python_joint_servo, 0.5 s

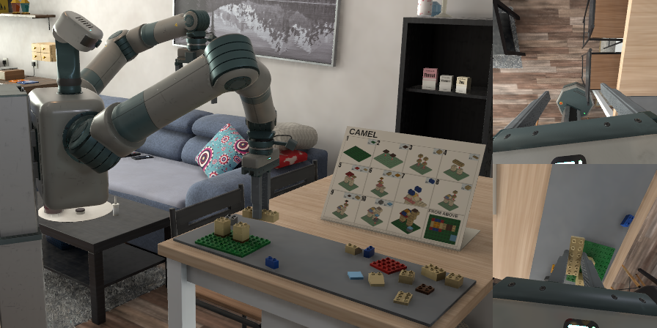R joints -41 135 33 125 -71 58 112, 490 -299 980, 1 0 -100, -81 -59 -1, 30. L joints 124 48 -93 105 -61 105 -84, 518 268 1203, 0 0 -100, 58 -82 0, 128. Torso joints 673. Base. Camera -225 -1763 1546, 40 88 -26, 91 -41 1
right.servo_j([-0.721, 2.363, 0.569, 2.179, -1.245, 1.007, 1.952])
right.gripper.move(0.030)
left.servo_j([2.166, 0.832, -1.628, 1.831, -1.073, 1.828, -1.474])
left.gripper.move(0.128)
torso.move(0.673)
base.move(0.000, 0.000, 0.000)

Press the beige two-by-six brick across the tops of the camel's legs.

right.servo_j([-0.692, 2.354, 0.605, 2.399, -1.323, 0.992, 2.308])
right.gripper.move(0.000)
left.servo_j([2.165, 0.830, -1.628, 1.829, -1.074, 1.828, -1.475])
